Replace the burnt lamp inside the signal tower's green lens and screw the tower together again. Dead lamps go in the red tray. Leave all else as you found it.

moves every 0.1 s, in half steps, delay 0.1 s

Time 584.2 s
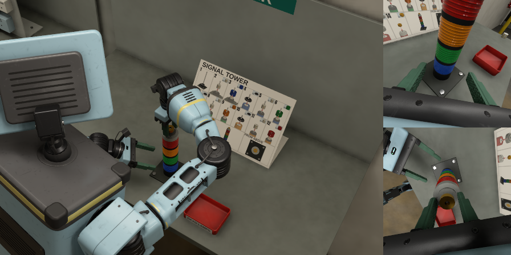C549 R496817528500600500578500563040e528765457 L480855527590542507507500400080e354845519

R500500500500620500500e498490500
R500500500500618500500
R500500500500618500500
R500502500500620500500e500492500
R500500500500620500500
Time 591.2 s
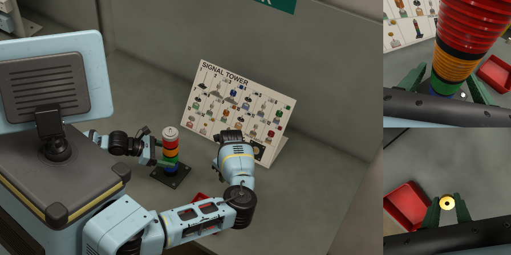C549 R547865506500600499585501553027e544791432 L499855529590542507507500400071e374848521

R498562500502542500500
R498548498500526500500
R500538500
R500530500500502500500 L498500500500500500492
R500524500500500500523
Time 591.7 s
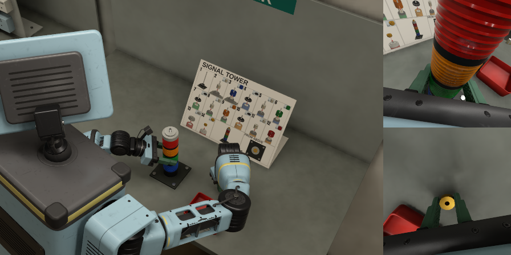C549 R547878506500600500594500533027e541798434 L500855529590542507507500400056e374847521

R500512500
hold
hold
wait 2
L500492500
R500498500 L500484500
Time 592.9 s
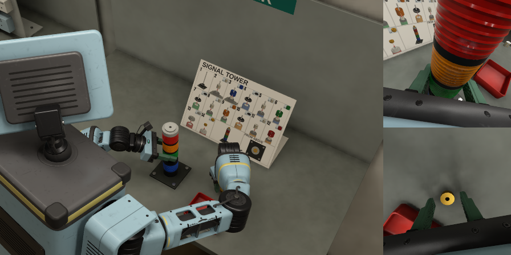C549 R546872507500600501595500532050e543794431 L500847529590542507507500400056e376846523

R458454505518506505500 L500450500
R446470506523508506500 L500444502
R440480509527508506500 L500438502
R434488507527508506500 L500440502
R434488507529508508500 L500440502
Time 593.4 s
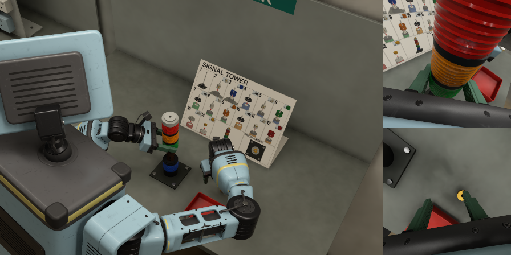C549 R533862508497598520596498526060e548793422 L500832529590542507508500400056e381843527

R437488509529508508500 L500438502
R436488507529510506500 L500436502
R434488507529510506500 L500432502
R436486507529508508500e498518480 L500426502
R437486509527508508500 L496434502
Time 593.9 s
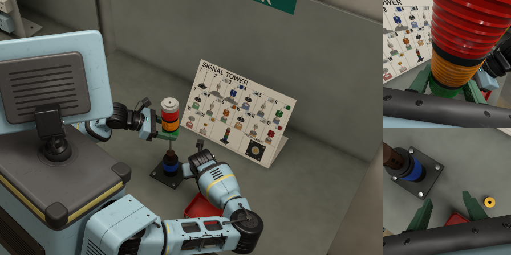C549 R516859510495589546598497517060e548798414 L500815529590542507508500400056e389838533

R438488507527508506500 L490446505
R436488507529508506500 L477464516
R440486507529508506500 L462478527
R452488506523508506500 L447488536
R466492503514506505500 L437492543
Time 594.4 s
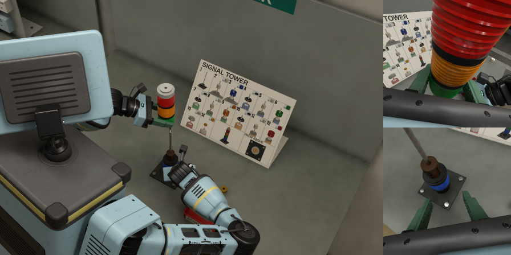C549 R500855512494574567600499509060e545808411 L493804533590542507508500400056e385833539

R482496501508502501500 L433492545
L435492545
L443492539
L454494532
R500500500 L468496523
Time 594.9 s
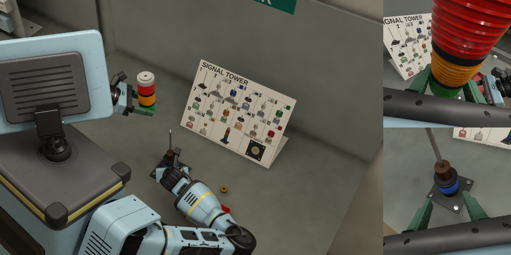C549 R497854513495571571600500508060e544810411 L478802544591542507507500400056e370830543

L481498514
L492498507
L498500502
hold
hold
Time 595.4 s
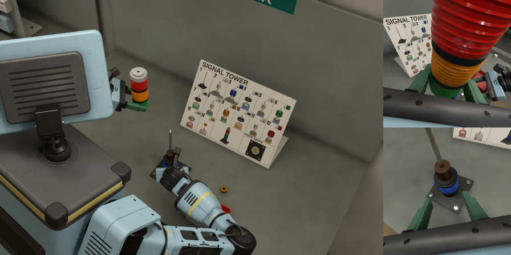C549 R497854513495571571600500508060e544810411 L473802547590542507507500400056e364829543

R501500512
R502500526
R502500546
R499500558e488494553
R497500560
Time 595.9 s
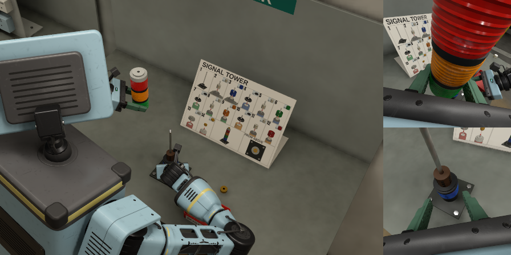C549 R497855520495571571600500508060e542810419 L473802547590542507508500400056e364829543

R496500552
R497502538
R498500528
R499500516
hold
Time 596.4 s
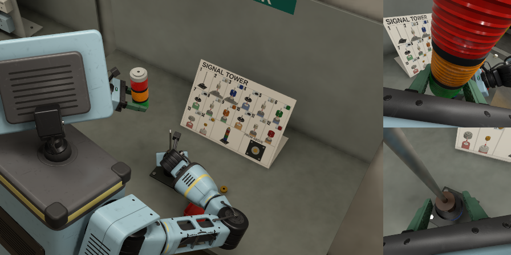C549 R496855531495571570600500508060e539809427 L473802548590542507507500400056e364829543

hold
R500498498500500500465
hold
hold
hold
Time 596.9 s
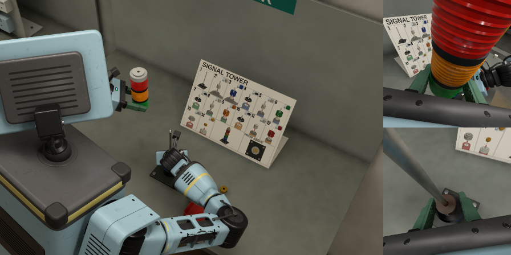C549 R496854531494571570600500508032e539809427 L473802547590542507507500400056e364829543

hold
hold
R502500500500500500493
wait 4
R502490500
R502474500
R502454500
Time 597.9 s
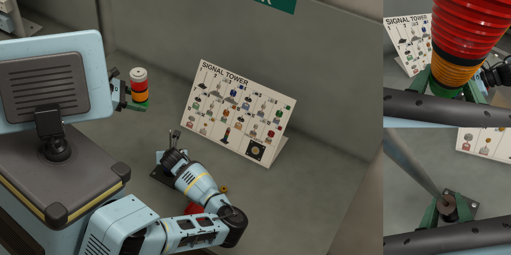C549 R496852532494571571600500508031e540808427 L473802548590542507507500400056e364829543

R502438500
R502428500
R502424500e515456509
R502424500e513452511
R502424500
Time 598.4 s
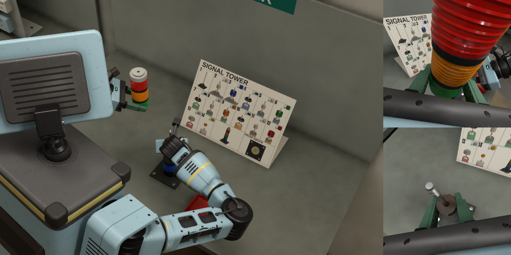C549 R496834531494571571600500508031e543798429 L473802548590542507507500400056e364829543

R502424500
R502424500
R504424500
R504424500
R504432496500504498500
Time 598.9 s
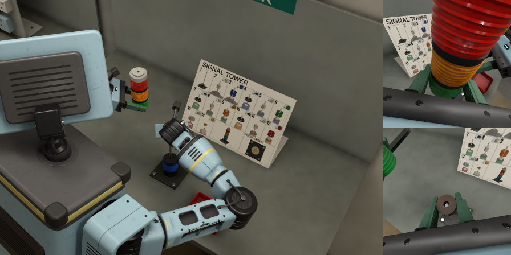C549 R496814531494571571600501508031e545788432 L473802548590542507507500400056e364829543

R505444490500506498500e504462502
R504474470500514500500e507478489
R506502451500522500500
R509526435500530500500
R510534427500534500500
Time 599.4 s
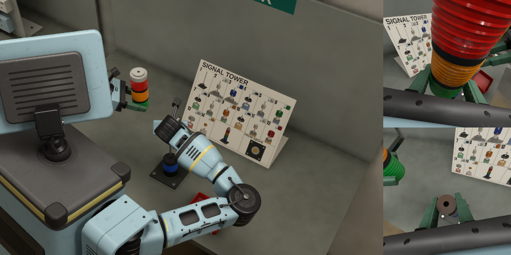C549 R498809522506571571600500491031e547785428 L473802548590542507507500400056e364829543

R514542427500536500500
R519548430500536500500
R521554436498536500500
R523558440498536500500e499532482
R528560444500536500500
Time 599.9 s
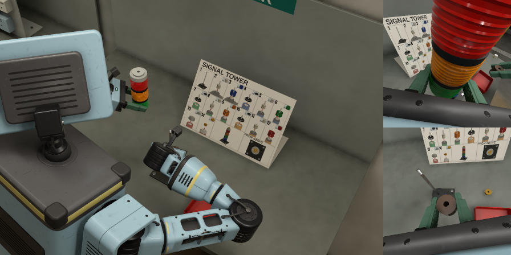C549 R503822503529571565591500459031e547794421 L473802548590542507507500400056e364829543

R530562448500538500500
R530566450500538500500
R532568451498536500500
R533570455498536500500e490538479
R535570457500536498500e490536479
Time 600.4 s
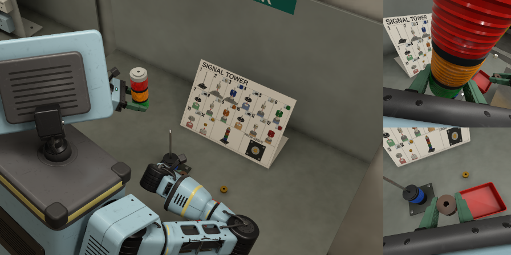C549 R511840490549571551572500430031e545805415 L473802547590542507507500400056e364829543

R535572457500536498500e488538477
R535572455500536500500e488538475
R531568457500534500500e486534475
R527562462500532500500e486530479
R522546472500524500500
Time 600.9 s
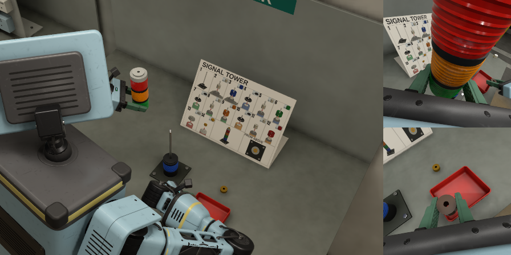C549 R520859478563570533546500411031e542814408 L473801547591542507507500400056e364828543

R513532481498514500500
R505514492500506500500
hold
hold
R500498500
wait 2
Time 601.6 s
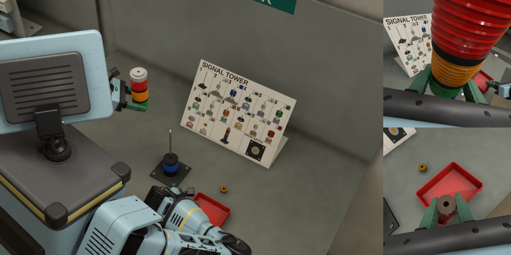C549 R522863476565570528540500408031e541816407 L473802548590542507507500400056e364829543

R510502503
R523504508
R541506515
R554512518
R547526516
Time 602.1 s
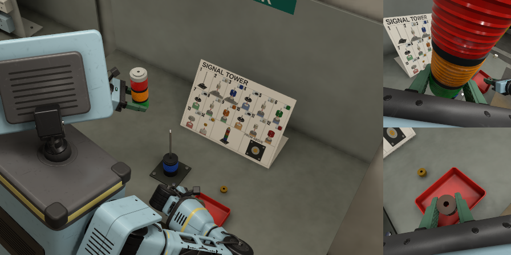C549 R530865479565570528539500408031e542814404 L473802548590542507507500400056e364829543

R533540509e502498496
R514544505500500500500
R504542502
R498534500
R498526498500500500521
